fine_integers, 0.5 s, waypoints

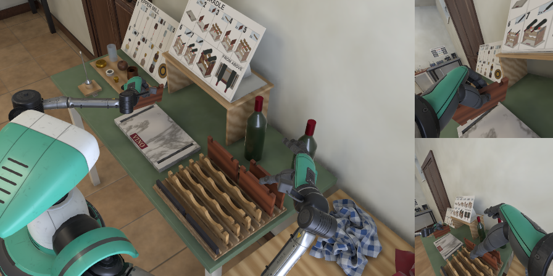R 511 -293 1315, -1 85 -53, 88 26 40, 96, tips 15 -12 123, 21 106 124, 4 106 125, -13 107 122, -28 104 102. L 574 473 1019, 56 25 -79, -30 -83 -47, 7, tips 16 -32 124, 20 -56 126, 5 -53 125, -12 -49 121, -28 -52 110. Base. Camera -35 -736 2087, 42 56 -71, 79 -61 0
51111,-29335,131493,-12092,-20444,-11333,9600,1494,-1206,12305,2111,10566,12423,395,10634,12532,-1255,10670,12162,-2811,10438,10222,57394,47292,101857,-25836,6115,-7217,711,1555,-3242,12436,2031,-5586,12555,453,-5320,12490,-1248,-4929,12135,-2754,-5208,10956,0,0,0

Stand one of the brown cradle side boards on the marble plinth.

51106,-29374,131498,-12088,-20445,-11337,9600,1492,-1200,12307,2112,10562,12425,393,10631,12533,-1256,10666,12164,-2811,10435,10223,56542,50099,98247,-25590,4838,-6919,0,1637,-4840,11867,2075,-4549,12148,466,-4996,12340,-1246,-4748,12014,-2714,-5270,10951,-3,-2,0
